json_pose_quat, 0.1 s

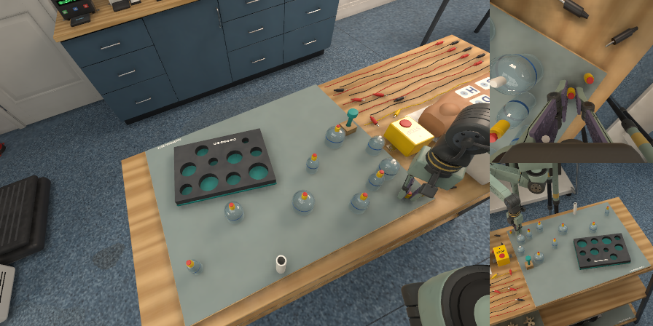R 476 -175 32, 0 0 -100, -78 -62 0, 13. Base. Camera 296 251 624, 57 -5 -82, -25 -96 -11
{"arm": {"position": [0.476, -0.175, 0.032], "rotation": [0.001, 0.900, -0.435, 0.000], "gripper": 0.013}, "base": [0.000, 0.000, 0.000]}

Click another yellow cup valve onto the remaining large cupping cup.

{"arm": {"position": [0.476, -0.175, 0.033], "rotation": [0.001, 0.901, -0.435, 0.001], "gripper": 0.000}}
